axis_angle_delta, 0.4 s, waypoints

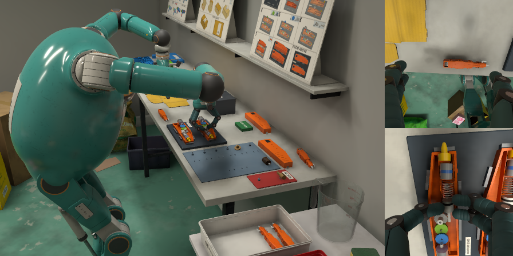R 459 -29 24, 1 -9 -100, -100 0 -1, 10, tips 0 -15 130, 12 12 131, -12 12 131. L 368 273 106, -1 0 -100, 0 -100 0, 126, tips 0 75 145, 12 -74 147, -12 -74 147. Base. Camera -22 -1415 661, 27 88 -39, 95 -30 -2

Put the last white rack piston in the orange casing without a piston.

right position: 0.0 0.2 -0.2; rotation: 0.98 -0.21 0.00 1.7; gripper: 0.0; thumb: 0.0 0.4 -0.2; index: 0.0 -0.3 -0.1; middle: 0.0 -0.3 -0.1
